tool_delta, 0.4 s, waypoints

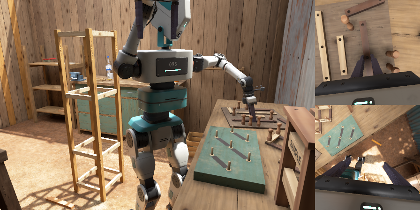R 1 -29 833, 0 100 0, -87 0 -50, 128. L 634 488 1370, 26 97 -3, -11 0 -99, 25. Base. Camera 515, 0 27 96, 100 1 0

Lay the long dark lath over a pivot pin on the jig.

L508501470500500500476 B500500500
